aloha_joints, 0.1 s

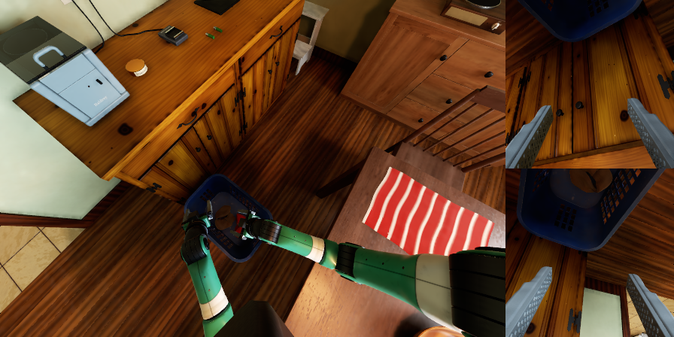R joints -29 -5 91 0 -53 -2, 327 -17 682, 47 27 -84, -51 86 -1, 80. L joints -15 12 81 1 -53 -3, 468 65 743, 61 -19 -77, 30 95 0, 80. Torso joints 324. Base. Camera 242 -37 1455, 27 -24 -93, -66 -75 0
[-0.270, 0.204, 1.420, 0.026, -0.925, -0.045, 1.00, -0.505, -0.079, 1.583, 0.006, -0.927, -0.032, 0.99, 0.324, 0.000, 0.000, 0.000]

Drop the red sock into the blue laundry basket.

done
